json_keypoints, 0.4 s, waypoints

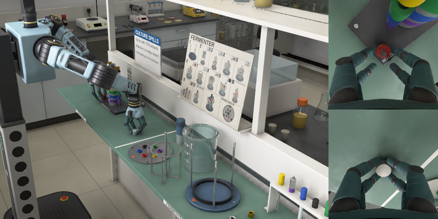R 421 -308 17, 0 0 -100, 50 -87 0, 10, tips 19 -12 131, 19 14 131, -19 14 131, -19 -13 131. L 438 171 36, 18 -16 -97, -66 -76 0, 38, tips 19 27 131, 19 -27 131, -19 -22 130, -19 22 131. Base. Camera -371 -1920 925, 47 79 -41, 86 -51 0
{"right": {"points": [421.2, -307.6, 136.6, 414.1, -294.9, 16.6, 428.9, -320.6, 16.6], "thumb": [18.5, -11.5, 131.4], "index": [18.6, 14.3, 130.9], "middle": [-18.6, 13.7, 131.2], "ring": [-18.6, -13.3, 131.2]}, "left": {"points": [415.7, 190.8, 152.6, 418.6, 149.2, 36.5, 456.6, 193.0, 36.2], "thumb": [18.7, 27.3, 131.1], "index": [18.6, -26.9, 131.5], "middle": [-18.6, -22.4, 130.3], "ring": [-18.6, 22.2, 130.7]}, "base": [0.0, 0.0, 0.000]}

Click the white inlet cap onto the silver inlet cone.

{"right": {"points": [422.3, -305.9, 148.6, 417.5, -297.4, 28.6, 427.5, -314.7, 28.6], "thumb": [18.6, -5.0, 128.5], "index": [18.6, 3.7, 127.2], "middle": [-18.6, 2.7, 127.3], "ring": [-18.6, -3.2, 127.4]}, "left": {"points": [403.2, 209.1, 192.6, 407.5, 168.0, 76.5, 443.6, 211.7, 76.2], "thumb": [18.4, 25.8, 131.1], "index": [18.6, -26.6, 131.4], "middle": [-18.6, -25.6, 130.9], "ring": [-18.6, 25.7, 131.1]}, "base": [0.1, 0.3, 0.000]}
